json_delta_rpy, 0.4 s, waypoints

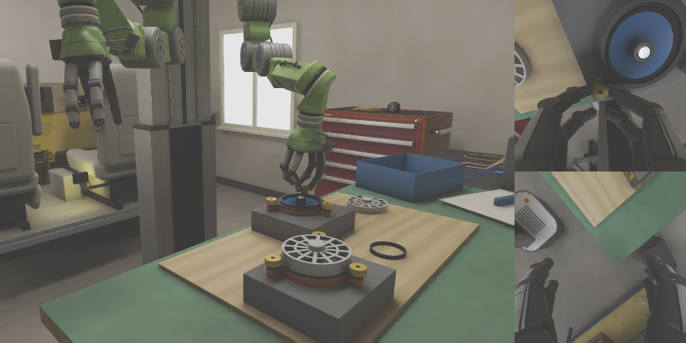R 357 -503 284, 15 2 -99, 78 -61 11, 126, tips 18 -74 147, 18 74 147, -18 74 147, -18 -74 147. L 459 -43 100, -16 6 -99, -32 -95 0, 19, tips 18 17 147, 18 -18 147, -18 -13 145, -18 13 145. Base. Camera 1002 -804 351, -65 72 -23, 74 67 1

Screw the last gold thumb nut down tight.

{"right": {"position": {"x": 0.3, "y": 0.0, "z": -0.2}, "ring": {"ring_x": 0.0, "ring_y": 0.1, "ring_z": 0.0}}, "left": {"position": {"x": 7.5, "y": 9.6, "z": 0.0}, "rotation": {"roll": 0.0, "pitch": 0.2, "yaw": -39.5}, "grip": 0.03, "thumb": {"thumb_x": 0.0, "thumb_y": -14.3, "thumb_z": -5.1}, "index": {"index_x": 0.0, "index_y": 17.5, "index_z": -6.7}, "middle": {"middle_x": 0.0, "middle_y": 11.6, "middle_z": -4.8}, "ring": {"ring_x": 0.0, "ring_y": -11.5, "ring_z": -4.7}}, "base": {"forward": 0.7, "left": -0.6, "turn_left": 0.0}}
